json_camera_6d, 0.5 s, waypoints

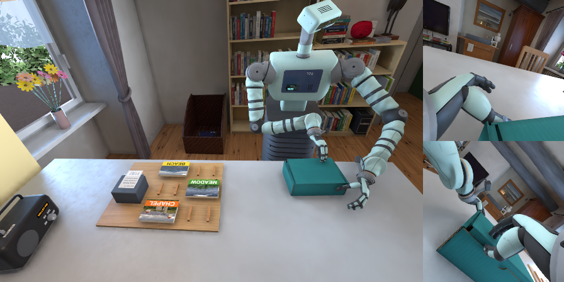R 522 85 965, 4 99 14, -10 14 -98, 23, tips 12 26 103, 18 60 105, 4 63 106. L 541 230 823, -85 46 25, -6 -57 82, 70, tips 13 3 104, 18 -80 105, 4 -79 105. Base. Camera 1494, -8 -82 -57
{"right": {"position": [0.522, 0.085, 0.965], "rotation": [0.994, -0.024, -0.106, -0.102, 0.144, -0.984], "gripper": 0.023, "thumb": [0.012, 0.026, 0.103], "index": [0.018, 0.060, 0.105], "middle": [0.004, 0.063, 0.106]}, "left": {"position": [0.541, 0.230, 0.823], "rotation": [-0.519, -0.684, -0.513, -0.063, -0.568, 0.821], "gripper": 0.070, "thumb": [0.013, 0.003, 0.104], "index": [0.018, -0.080, 0.105], "middle": [0.004, -0.079, 0.105]}, "base": [0.000, 0.000, 0.000]}

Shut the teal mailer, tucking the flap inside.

{"right": {"position": [0.523, 0.098, 0.974], "rotation": [0.994, -0.023, -0.105, -0.101, 0.146, -0.984], "gripper": 0.027, "thumb": [0.013, 0.021, 0.104], "index": [0.018, 0.060, 0.105], "middle": [0.004, 0.060, 0.104]}, "left": {"position": [0.541, 0.232, 0.822], "rotation": [-0.520, -0.682, -0.515, -0.064, -0.570, 0.819], "gripper": 0.069, "thumb": [0.013, 0.002, 0.104], "index": [0.018, -0.080, 0.105], "middle": [0.004, -0.079, 0.105]}, "base": [0.000, 0.001, 0.001]}
